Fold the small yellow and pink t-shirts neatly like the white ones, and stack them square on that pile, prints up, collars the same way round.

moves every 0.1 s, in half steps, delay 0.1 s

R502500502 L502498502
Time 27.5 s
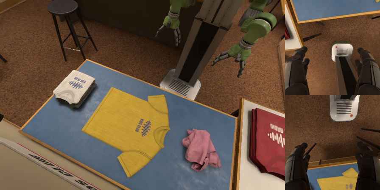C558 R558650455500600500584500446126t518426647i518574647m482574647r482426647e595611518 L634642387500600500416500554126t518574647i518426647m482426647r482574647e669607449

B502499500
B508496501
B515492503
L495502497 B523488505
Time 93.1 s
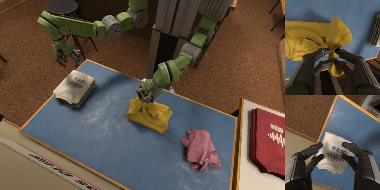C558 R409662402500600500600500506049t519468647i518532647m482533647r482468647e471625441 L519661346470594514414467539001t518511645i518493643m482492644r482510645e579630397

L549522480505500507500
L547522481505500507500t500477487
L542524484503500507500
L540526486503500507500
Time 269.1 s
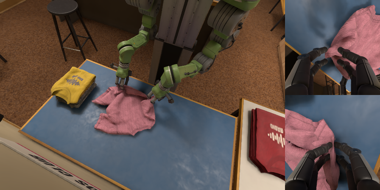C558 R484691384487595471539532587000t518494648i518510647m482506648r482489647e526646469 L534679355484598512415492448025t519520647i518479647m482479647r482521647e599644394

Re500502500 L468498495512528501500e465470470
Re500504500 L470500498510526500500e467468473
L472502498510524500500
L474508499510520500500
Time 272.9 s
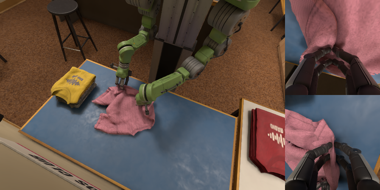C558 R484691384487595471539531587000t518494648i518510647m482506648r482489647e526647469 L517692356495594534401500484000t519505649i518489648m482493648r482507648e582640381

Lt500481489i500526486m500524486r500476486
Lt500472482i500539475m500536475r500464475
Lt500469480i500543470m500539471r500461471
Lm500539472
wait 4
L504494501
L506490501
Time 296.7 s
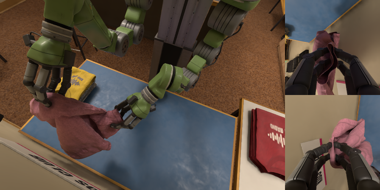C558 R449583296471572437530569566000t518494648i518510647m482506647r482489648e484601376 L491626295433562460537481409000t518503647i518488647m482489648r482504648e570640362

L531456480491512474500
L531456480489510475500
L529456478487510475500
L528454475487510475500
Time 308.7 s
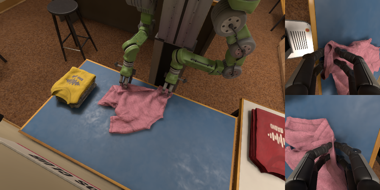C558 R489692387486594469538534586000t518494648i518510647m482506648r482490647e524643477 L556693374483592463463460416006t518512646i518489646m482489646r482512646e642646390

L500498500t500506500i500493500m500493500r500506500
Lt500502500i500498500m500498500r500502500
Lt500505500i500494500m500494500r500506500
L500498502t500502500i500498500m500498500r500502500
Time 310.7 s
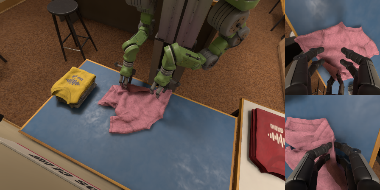C558 R489692387486594469538534586000t518494648i518510647m482506648r482490647e524643477 L537666357490599489432485428043t518530647i518470647m482470647r482530646e605639398

L418506434500532498500
L412510434500532498500
L409512436500532498500
L409514438501532496500
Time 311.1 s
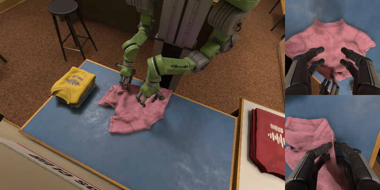C558 R489692387486594469538534586000t518494648i518510647m482506648r482490647e524644477 L519668343492599494417490445043t518530647i518470647m482470647r482530646e587635387

L412516441501532496500
L416516443500532498500
L421518449500530498500
L426518454500528498500
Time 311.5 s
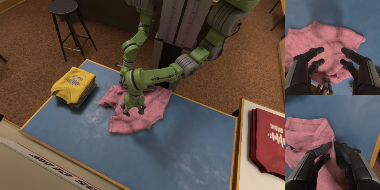C558 R489692386486594469538534586000t518494648i518510647m482506648r482490647e524644477 L502672330495600498406495465043t518530647i518470647m482470647r482530646e568630374

L433522459500526500500
L436528464500522500500
L440534467498520498500
L443536470498520498500
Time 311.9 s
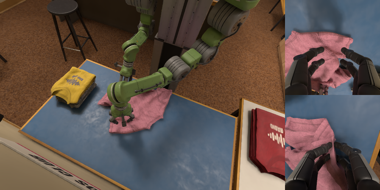C558 R489692386486594469538534586000t518494648i518510647m482506648r482490647e524644477 L488677321498600501402498481043t518530647i518470647m482470647r482530646e554625364

L452534478498518500500
L464528484498514502500
L479518494498510502500
R504500501498500500500 L490506500
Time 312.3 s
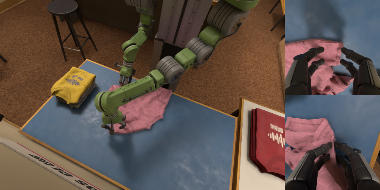C558 R489692386486594469538534586000t518494648i518510647m482506648r482490647e524644477 L480684316500600501400500493043t518530647i518470647m482470647r482530646e544620358

hold
hold
hold
L502500502
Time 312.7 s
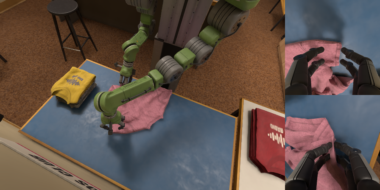C558 R489692386486594469539534586000t518494648i518510647m482506648r482490647e524644478 L479684316500600500400500494043t518530647i518470647m482470647r482530646e543619358

L504506503
L503512505
R502498502 L505522505
L507528506
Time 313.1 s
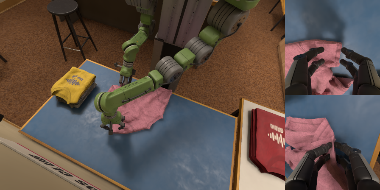C558 R489692386486594469539534586000t518494648i518510647m482506648r482490647e524644478 L479686316500600500400500494043t518530647i518470647m482470647r482530646e544620358

L507530506
L507528508498498500500
L505522505
L505516503
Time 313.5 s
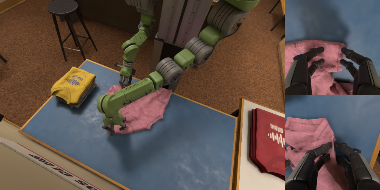C558 R489692386486594469539534586000t518494648i518510647m482506648r482490647e525644478 L480693317500600500400500493043t518530647i518470647m482470647r482530646e544623359

L504508503
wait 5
L504498501
hold
hold
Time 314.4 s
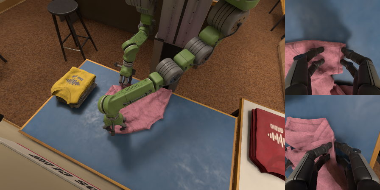C558 R489692386486594469539534586000t518494648i518510647m482506648r482490647e525644478 L480694318500600499400500493043t518530647i518470647m482470647r482530646e545624360

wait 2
L502500500
L502502500
L504504501
hold
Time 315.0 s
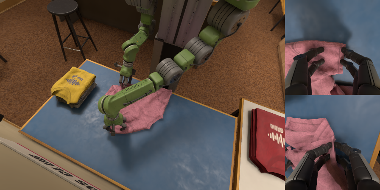C558 R489692386486594469539534586000t518494648i518510647m482506648r482490647e525644478 L480695318500600499400500493043t518530647i518470647m482470647r482530646e545625360

L502500500
L502502500
L502504500
L502504500
L502506500
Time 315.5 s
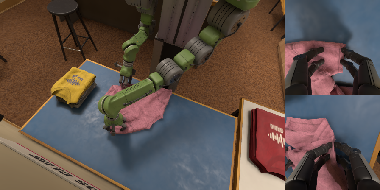C558 R489692387486594469539534586000t518494648i518510647m482506648r482490647e525644478 L480695317500600499400500493043t518530647i518470647m482470646r482529646e545625359

Lr500501501
L504506503t500501500
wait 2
Lt500498500i500503500m500503500r500498500
Lt500494499i500509498m500509498r500491498
Lt500490497i500515496m500515496r500485496
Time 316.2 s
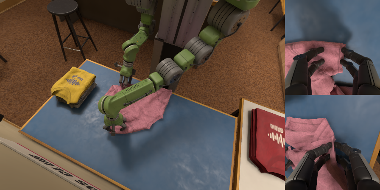C558 R489692386486594469539534586000t518494648i518510647m482506648r482490647e525644477 L480695317500600499400500493042t518529646i518471647m482471646r482529646e545625359

Lt500490498i500514497m500514497r500486497
Lt500493499
L504504501i500503501m500502501r500497501
Lt500499501i500500501r500500501
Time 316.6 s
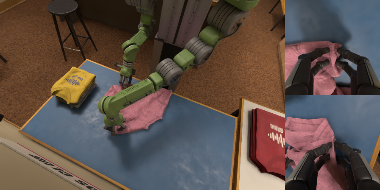C558 R489692386486594469539534586000t518494648i518510647m482506648r482490647e525644477 L480696317500600499400500493016t518518644i518485643m482485643r482514643e545625359

L504504503i500498502m500498502r500502502
L504506503t500501502m500497502r500503502
Li500497501
Lt500502501i500497501m500497501r500503501
Lt500504501i500495501m500495501r500506501
Lt500507501i500493501m500492501r500509501
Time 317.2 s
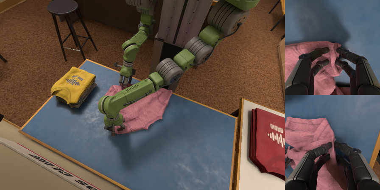C558 R489692387486594469539534586000t518494648i518510647m482506648r482490647e525644477 L480696317500600499400499493017t518517645i518484645m482484645r482515645e545625359

Li500492502m500492502r500509502
Lt500507502i500492502m500492502r500508502
Lt500506502i500493502m500493502r500507502
Lt500503501i500496501m500496501r500504501
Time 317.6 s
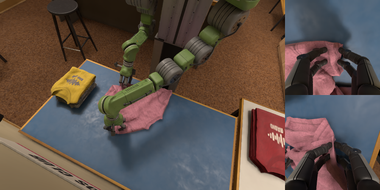C558 R489692387486594469539534586000t518494648i518510647m482506648r482490647e525644477 L480696317500600499400499493028t518523646i518478646m482478646r482522646e545625359

L505508503i500497501
Lt500497500i500503500m500502500r500498500
Lt500490497i500513496m500512497r500488497
Lt500484494i500522492m500521492r500478492
Lt500484494i500522491m500523491r500477491
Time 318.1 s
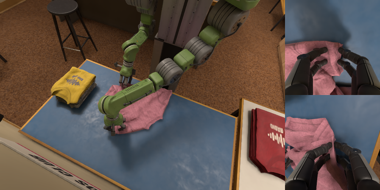C558 R489692387486594469539534586000t518494648i518510647m482506648r482490647e525644477 L480696317500600499400500493019t518519645i518483645m482482645r482518645e545625359

Li500514495m500515495r500485495
Lt500497501i500504500m500506500r500495500
L504502501t500500502i500500502m500502501r500499501
L504504501t500501502i500499502m500500501r500500501
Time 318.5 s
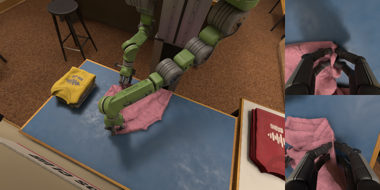C558 R489692386486594469539534586000t518494648i518510647m482506648r482490647e525644477 L480696318500600499400500493002t518510643i518493642m482491643r482509643e545625359

L504506501i500498502m500499502r500501502
Lt500502502i500498502m500498502r500502502
Li500498502r500502502
Lt500504502i500495502m500495502r500505502
Lt500507502i500493502m500493502r500507502
Lt500507502i500492502m500492502r500508502
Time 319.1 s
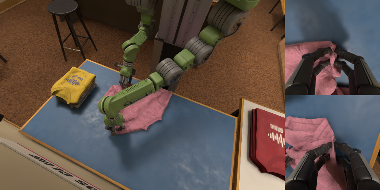C558 R489692387486594469539534586000t518494648i518510647m482506648r482490647e525644477 L480696317500600499400500493004t518511645i518490645m482490645r482510645e545625359

L504508503t500507502i500492502m500492502r500508502
Lt500506502i500492502m500492502r500507502
L505508503t500504502i500495502m500495502r500504502
Lt500499500i500502500m500502500r500499500
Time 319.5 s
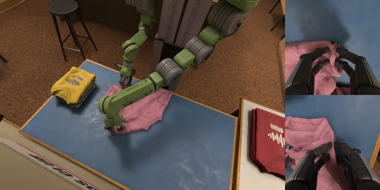C558 R489692387486594469539534586000t518494648i518510647m482506648r482490647e525644477 L480696317500600499400499493016t518517646i518484646m482484646r482516646e545625359

L505508503t500494498i500509497m500509498r500492498
Lt500491497i500514495m500513496r500487496
Lt500488495i500518493m500517493r500483493
Lm500513494r500487494
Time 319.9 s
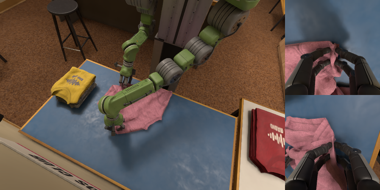C558 R489692387486594469539534586000t518494648i518510647m482506648r482490647e525644477 L480696317500600499400500493005t518512645i518490644m482490644r482511644e545625359

Lt500491497i500513494m500514494r500486494
hold
Lt500485493i500521489m500522489r500478489
L504506501t500483492i500524487m500524487r500476487
Lt500480489i500528483m500529482r500471483
Lt500479489i500529482m500530482r500470482
Li500530481m500530481
hold
Lt500479488m500531481
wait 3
L502494498502498502500
L505488497501496504500
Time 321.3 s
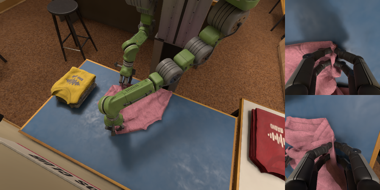C558 R489692387486594469539534586000t518494648i518510647m482506648r482490647e525644477 L480696317500600499400500493000t518509644i518493644m482492644r482508644e545625359

L506480491501494506500
L507476485500492508500
L508480479500490508500
L512490474501488506500
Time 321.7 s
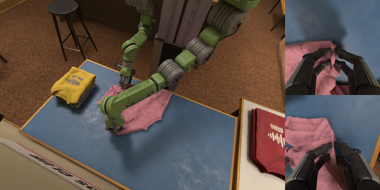C558 R489692386486594469539534586000t518494648i518510647m482506648r482490647e525644478 L480693315495600500401495489000t518509644i518493644m482492644r482508644e547626359

L515494466499486506500
L519496459499486506500
L526498454499488504500
L531498451499488504500
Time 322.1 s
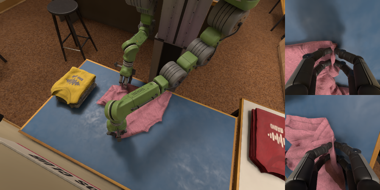C558 R489692386486594469539534586000t518494648i518510647m482506648r482489647e525644478 L483691308491600499403491480000t518509644i518493644m482492644r482508644e550626356

L535498452497486505500
L536498454497486505500
L537496461497486504500
L538496465498486502500r500470481
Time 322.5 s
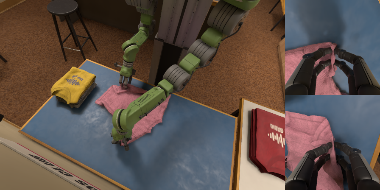C558 R489692386486594468539534586000t518494648i518510647m482506648r482489647e524644477 L490692299488599497405488471000t518509644i518493644m482492644r482508644e554628353

L539498469498488502500
L539498469498488502500
L540498467498486500500
L540496467498486500500
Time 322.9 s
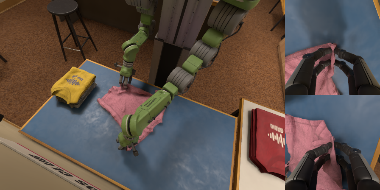C558 R489692386486594468539535585000t518494648i518510647m482505647r482489647e524644477 L497692293487599496409486462000t518509644i518493644m482492644r482508644e558630351

L540496467498486500500
L540496465498486500500
L542496464496486499500
L542496464496488499500
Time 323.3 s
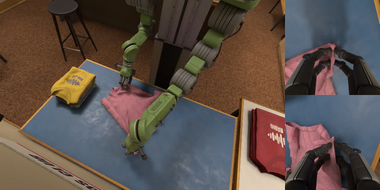C558 R489691385486594467539535585000t517494648i518509647m482504647r482487648e524644477 L505692288488599496413487453000t518509644i518493644m482491644r482508644e562630350

L543496462496488499500
Rr500543473 L541496462496486499500
L536494465496488499500
Rm500465473 L529492467494492499500
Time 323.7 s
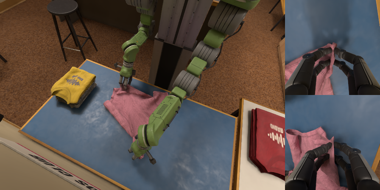C558 R489691384486593467539536585000t517493648i518509647m482502647r482485648e524644477 L512693283488599495417488445000t518509644i518493644m482491644r482507644e565632349

L518490471494494499500
Rr500545472 L511490476
Lm500533480r500472482
hold
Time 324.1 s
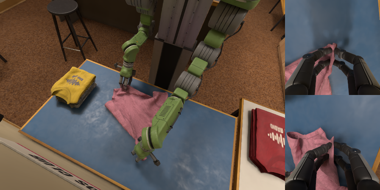C558 R489691384486593467538536585000t517493648i518509648m482501646r482484648e524644477 L515693282489599495419488442000t518509644i518493644m482489645r482506643e567632348

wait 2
L506490479
L506488483
R499504524508502500500 L503484486492498500500
R501504527 L502484488490498500500
R501504525 L504484491
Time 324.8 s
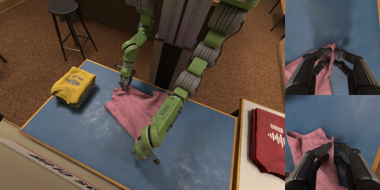C558 R489691384486594468539535585000t517493648i518509648m482501646r482484648e524644477 L515692283488599494420487442000t518509644i518493644m482489645r482506643e567632349

R499504524508500502500 L504484491490500498500
R499504524 L502484490
hold
L506490483494498501500
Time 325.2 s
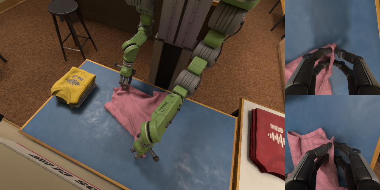C558 R489691386486594469539534586000t517493648i518509648m482501646r482484648e524644477 L514691285489599492419486443000t518509644i518493644m482489645r482506643e567633351

hold
hold
R501506515
R504506509506502499500
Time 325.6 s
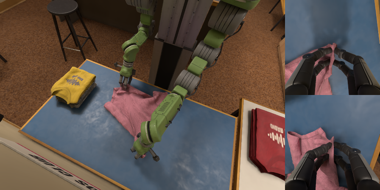C558 R489691386486594469539534586000t517493648i518509648m482501646r482484648e524644477 L514691284488599491419485443000t518509644i518493644m482489645r482506643e567634352

R505506503
R505506497506500499500
R506506493
R508504491506500499500
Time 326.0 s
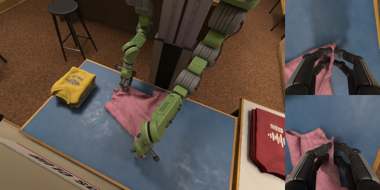C558 R490692383487595471539532586000t517493648i518509647m482501646r482484648e521646474 L514691284488599491420485443000t518509644i518493644m482490645r482506643e567634352

R508504491506500499500
R506504489506500499500
R506504493
R505504497
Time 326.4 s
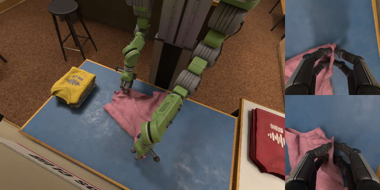C558 R491692378487595473539530587000t517493648i518509647m482501646r482485648e517648470 L515691283489599490420485442000t518509644i518493644m482490645r482506643e567634351

hold
hold
hold
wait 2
R502500500504500499500
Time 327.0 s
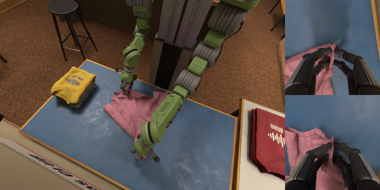C558 R492692377487595473539530587000t517493648i518509647m482501646r482485648e516649468 L515691283489599490420485442000t518509644i518493644m482490645r482506643e567633351

R506500491
R508498481
R507496477504500499500
R506496479
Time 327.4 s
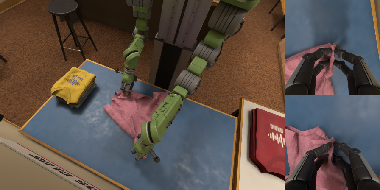C558 R492692375488596474540529587000t517493648i518509647m482501646r482485648e514650464 L515691283489599490420485442000t518509644i518493644m482490645r482506643e567633351

R508496483502500498500i500460473m500466474r500543473
R506498493t501523486i500469481m500474482r500536480
Rt501510494i500484493m500491494r500521492
R502500502t501495499i500502499m500509500r500503498
